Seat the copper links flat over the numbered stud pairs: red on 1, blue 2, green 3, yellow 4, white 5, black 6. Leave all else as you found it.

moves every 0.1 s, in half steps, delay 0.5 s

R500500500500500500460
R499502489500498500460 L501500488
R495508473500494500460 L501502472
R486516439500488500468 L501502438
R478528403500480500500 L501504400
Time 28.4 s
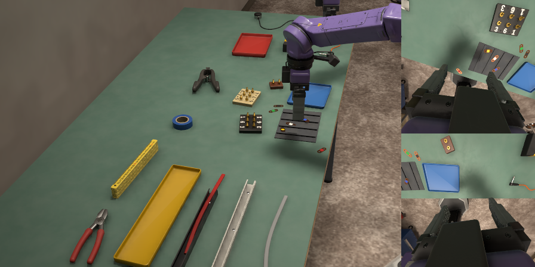C532 R595671663500600500513500599094e665649694 L557689570500600500513500599094e624614523

R471536373500474500500 L501506370
R469542356500470500500 L502506354
R469544351500470500500 L503508351
R469546351498470501500 L503508351
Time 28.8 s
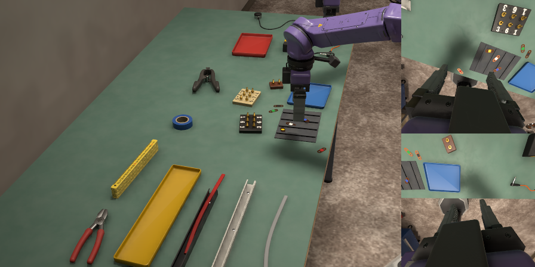C532 R594673660500600500510500599025e664650693 L557689566500600500513500599094e625612521

R468548354498470501500 L503508351e518488407
R468548354498470501500 L503508351
R468550354498470501500 L505508350
R467550352498470501500 L505510350
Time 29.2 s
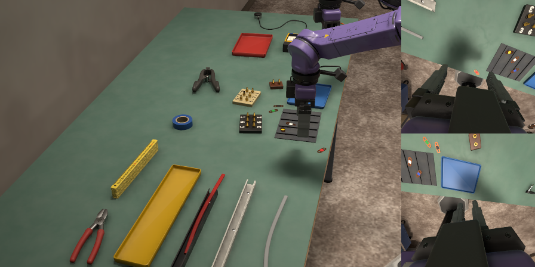C532 R589679638500600501495499600022e651652686 L557690544500600500513500599094e628607508

R468552354498470501500 L503508365
R469554356498470501500 L504508387
R469556356499468503500 L503506419
R468558359499468503500 L502504449
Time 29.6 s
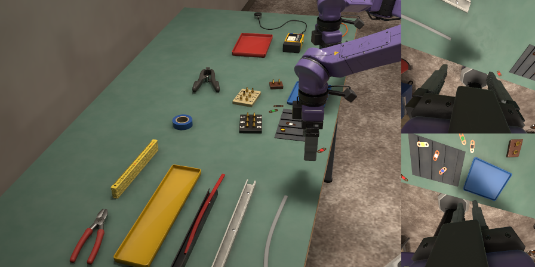C532 R584687615500600500478500598022e638656674 L558691521500600500513500599094e631605493

R468562359499468503500 L500502475
R469564360498470501500
R473564376498472501500
R478558399498474501500
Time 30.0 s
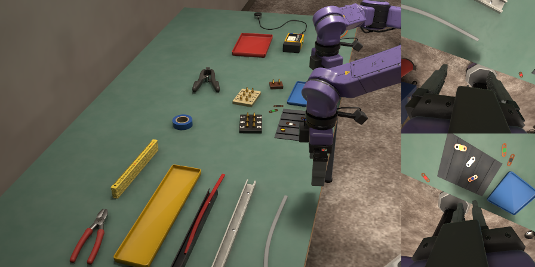C532 R579695591501600500462500593022e628659657 L559693501500600500513500599094e635606483

R484546431499478503500
R489532458499484503500
R494518480499490503500
R496508493 L500498500
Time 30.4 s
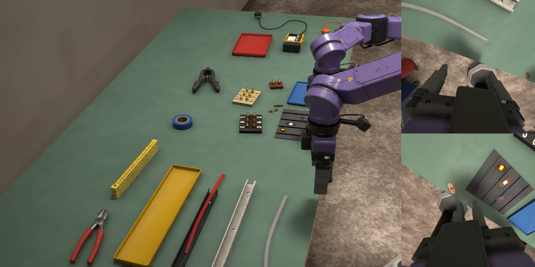C532 R575705569501600500447501585022e622663637 L559693498500600500513500599094e635606481

hold
hold
hold
hold
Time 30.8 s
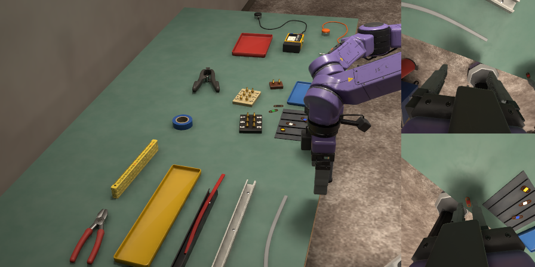C532 R573711560500600500439500579022e622665627 L559693498500600500513500599094e635606481

hold
R499512503500500500496
R500524504
R500532504500502500500
R501530502
R501524502
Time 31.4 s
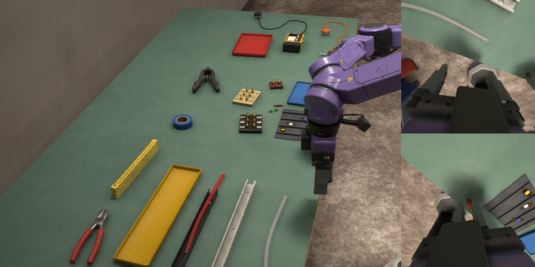C532 R573712559500600500438500578022e622665627 L559693498500600500513500599094e635606481

R500516500
R500510500
R500504500500500500492
hold
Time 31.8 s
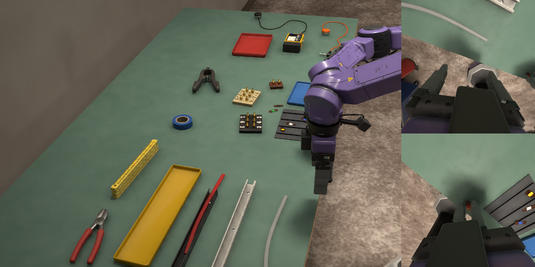C532 R573716560500600500438500579018e622668628 L559693498500600500513500599094e635606481

hold
hold
R500502500498500501500
R500502500492500511500
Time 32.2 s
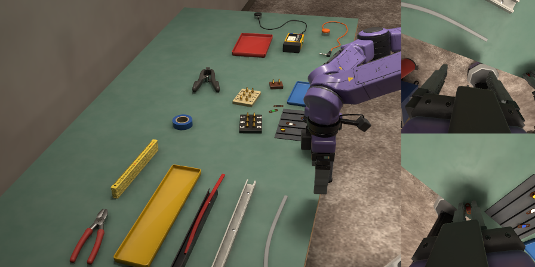C532 R573717560500600500439500579014e622669628 L559693498500600500513500599094e635606481

R500500500483500520500
R502498499476500531500e517556570
R501498502469500539500e528580578
R503496501465500546500e543608572
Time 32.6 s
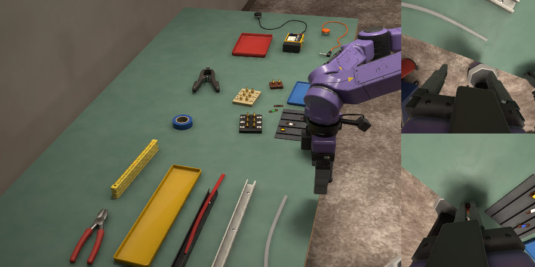C532 R573718560500600500439500579012e622669628 L559693498500600500513500599094e635606481

R501496502464500546500e558624562
R501496502464500546500e572634546
R502496504464500544500e578628531
R500496504475502534500e565596515
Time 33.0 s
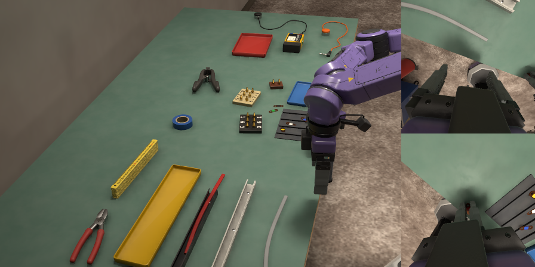C532 R573717560486598489438500579012e624676637 L559693497500600500513500599094e635606481

R500496504
R499490503e519528492
R498486501e505512488
R500486500
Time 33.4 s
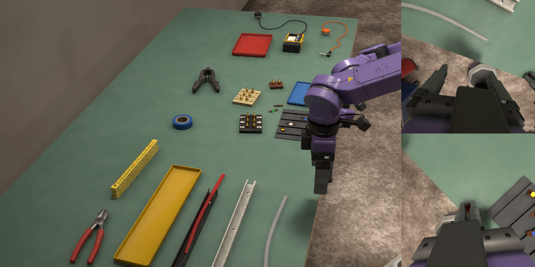C532 R573716560462587470438500578012e634695645 L559693498500600500513500599094e635606481

hold
hold
hold
hold
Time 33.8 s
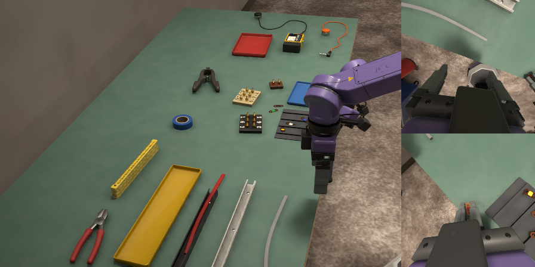C532 R573715560455582465439500579012e639703645 L559693498500600500513500599094e635606481

R490492507501504497500
R479482520503510496500
R453472543503522494500
R431466566506532490500
R412470583507538487500
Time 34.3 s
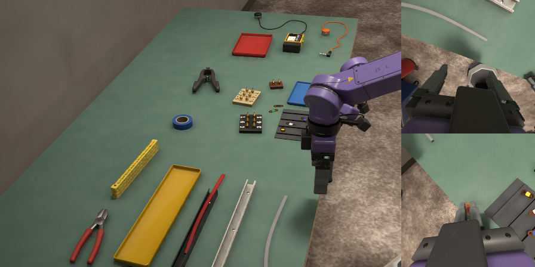C532 R573713560455582465439500579012e639703645 L559693498500600500513500599094e635606481

R406476591507540487500
R403484594506542486500
R401488595506542486500
R401492595506542486500
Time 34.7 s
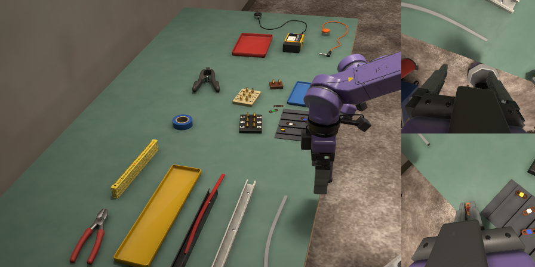C532 R569711564454583469444500583012e636699645 L559693498500600500513500599094e635606481

R401494595504542486500
R399496596504542486500
R403498594502542487500
R414500582502540487500
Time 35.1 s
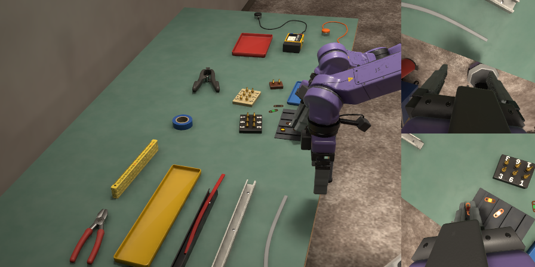C532 R553707578456588482464501593012e631690644 L559693498500600500513500599094e635606481

R433502565501536488500
R455502544501528493500
R476502527500520496500
R489502513
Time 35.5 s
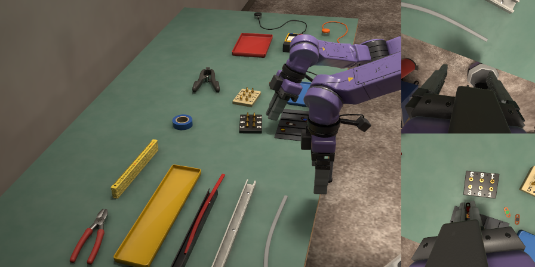C532 R537706594461592494487500599012e625680638 L559693498500600500513500599094e635606481

hold
hold
hold
hold
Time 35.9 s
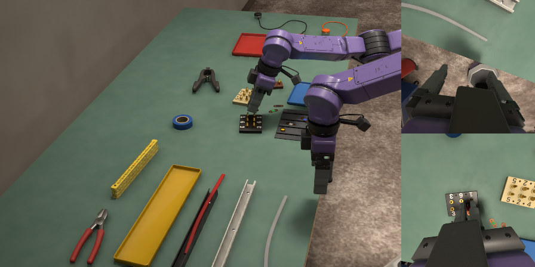C532 R526707604467594501506500600012e622670630 L559693498500600500513500599094e635606481

hold
hold
R502504499502502499500
R504506500
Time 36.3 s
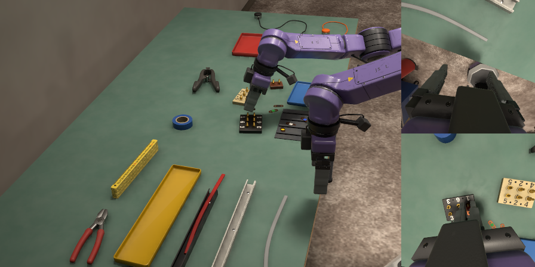C532 R525707605467594503509500600012e622669629 L559693498500600500513500599094e635606481

R506508499
R504508500
R502510499
R500510500
R500510500
R500510500
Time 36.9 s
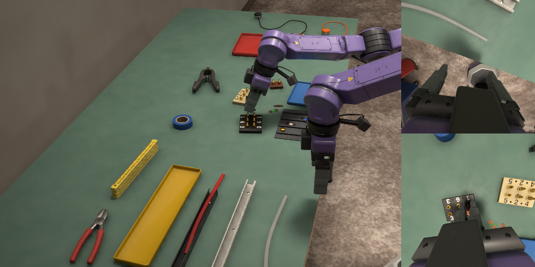C532 R526708605467594504510500600012e622670629 L559693497500600500513500599094e635606481

R500512500
R500512500
R500512500
R500510500
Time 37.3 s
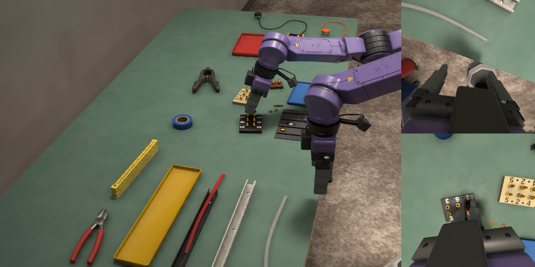C532 R526709605467594504510500600012e623672628 L559693498500600500513500599094e635606481

R500508500
hold
hold
hold
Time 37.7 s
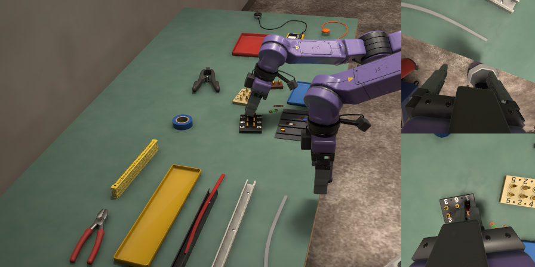C532 R526711605467594504510500600012e623673628 L559693498500600500513500599094e635606481

R502500499499500498505
hold
hold
hold
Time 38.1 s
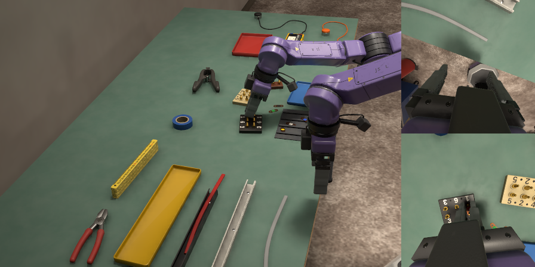C532 R526712605467594504510500600012e623673628 L559693498500600500513500599094e635606481

hold
hold
R500488500
R500476500
R500456500
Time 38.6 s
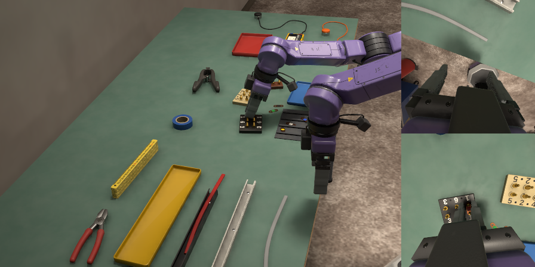C532 R526712605468595503510500600017e623673628 L559693498500600500513500599094e635606481

R500440500
R500434500
R500438500
R500456500
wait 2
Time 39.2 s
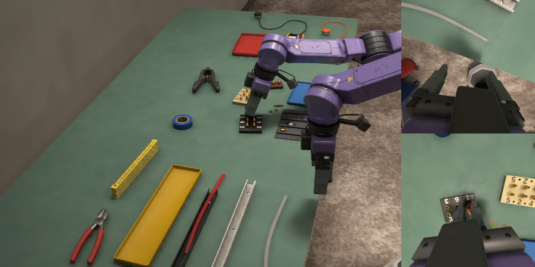C532 R526708604468595503510500600017e622670628 L559693498500600500513500599094e635606481

hold
hold
hold
R498494501502496504500
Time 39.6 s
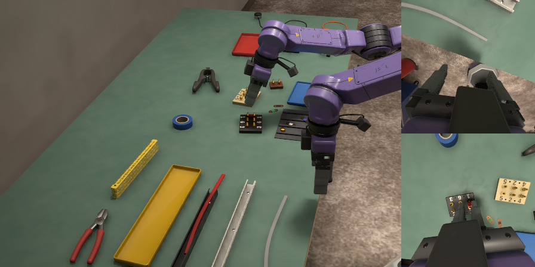C532 R526699604468595503510500600017e622665627 L559693498500600500513500599094e635606481

R495484503507492505500
R489470506515484510500
R484456508523474513500
R481444508530466518500e499480519
R478432509540458520500 Le499504494
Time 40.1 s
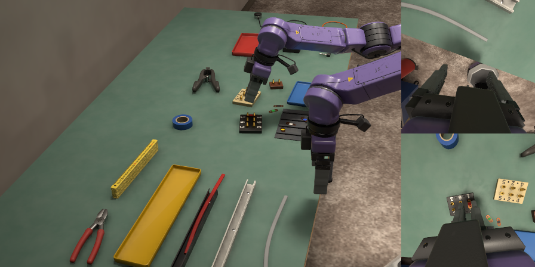C532 R526698604468595503510500600017e622665627 L559693498500600500513500599094e635606481

R478422509547450520500
R477418508558442519500e501466522 Le500504496
R479416507567436519500e503460530
R483418507576432516500e502452533
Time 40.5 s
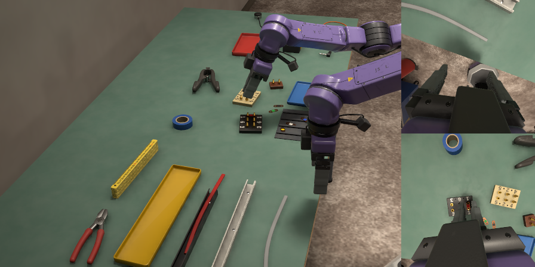C532 R524692605461592509498490599017e622664628 L559693498500600500513500599094e635606481

R488426507585428511500e503452535
R490436507595426504500e510450536
R492444506604424499500e512444536
R492452498612422497500e516440535
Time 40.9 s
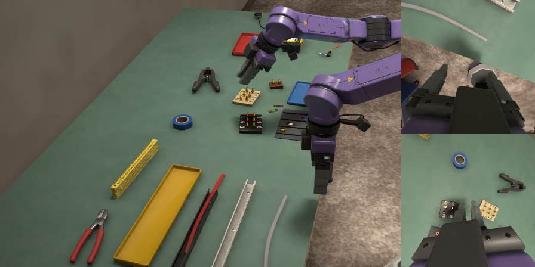C532 R520680607446582520472460587017e622658632 L559693497500600500513500599094e635606481

R492454472620418500500e515436524
R494454429627408505500e520426512
R500456371633394511500e523412492
R516470317633384516500e527406474
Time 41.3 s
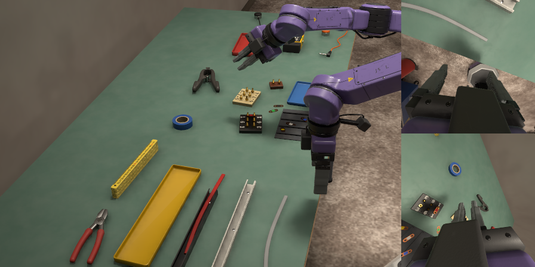C532 R518668608431565532448424539017e623650638 L559693498500600500513500599094e635606481

R541500286628378516500e530406459
R568538283622376512500e535410450
R592578306616380504500e539414445
R608610350612384497500e544418443
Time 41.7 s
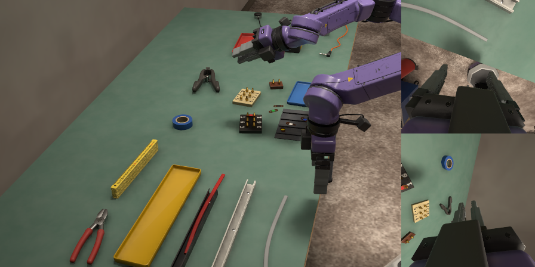C532 R517660599413539530451424456017e625639640 L559693498500600500513500599094e635607481

R616630402613392492500e547426443
R614638455614398489500e549434447
R608630499617402490500
R597616534615402491500
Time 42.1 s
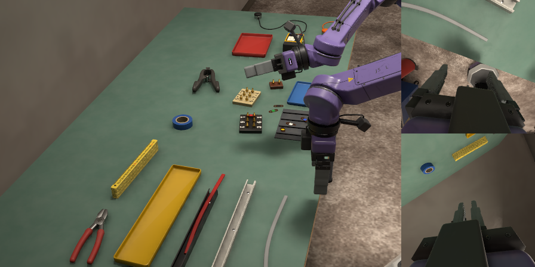C532 R525663565404524487507477403017e631624633 L559693497500600500513500599094e635606481

R588594560614402494500
R579574576612400497500
R569554588610398498500e533470469
R559538593604398499500e529476473
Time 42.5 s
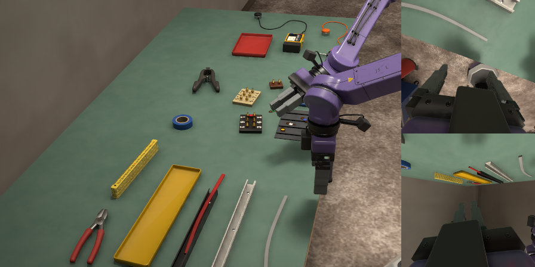C532 R543684554422546457560534427017e638613624 L559693498500600500513500599094e635606481

R550522598598400498500e525482475
R542510600590406495500e521486480
R532500599582414493500e518488483
R526492595574422490500e515490485
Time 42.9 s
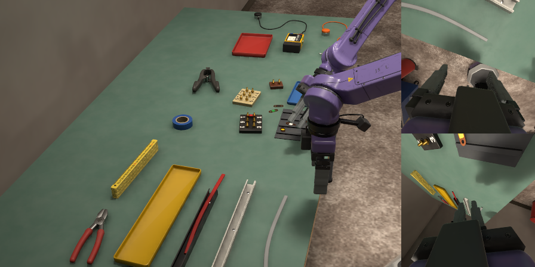C532 R556698565447574460581558499017e644607620 L559693498500600500513500599094e635606481

R521486586564432489500e511494487
R517484575554444487500e510494490
R514484561544456488500e507496492
R508486545534466491500e505498493
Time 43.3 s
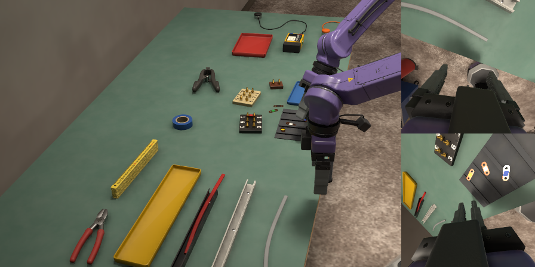C532 R563700581464591480563540566017e648604617 L559693498500600500513500599094e635606481

R504490529521478493500e503498494
R502494517512488496500
hold
R501500502502498499500
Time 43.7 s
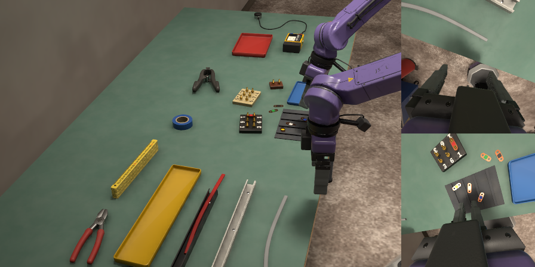C532 R566698595473596500537510592017e650602616 L559693498500600500513500599094e635606481

hold
hold
R502510499500500500520
R502522499e490508507
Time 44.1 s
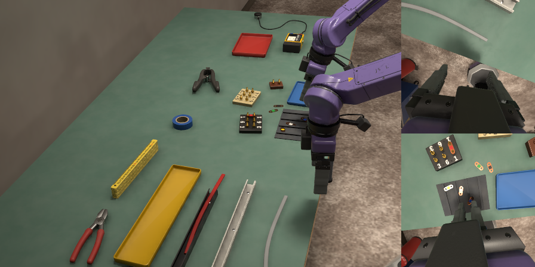C532 R567697599475597507528500596017e651602615 L559693498500600500513500599094e635606481

R500544500e481516510
R500562500e473522505
R499564498e474524498
R502556499e478520493
R502538499
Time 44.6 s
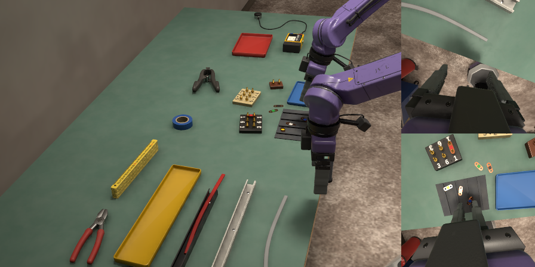C532 R567698599475597507528500596037e650602615 L559693498500600500513500599094e635606481

R502522499
R500510500
hold
hold
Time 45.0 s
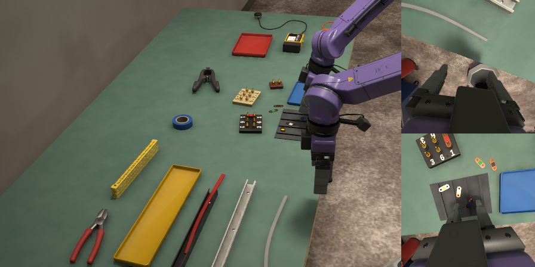C532 R567708599476597507528500596037e646606615 L559693498500600500513500599094e635606481

hold
R500500500
hold
hold
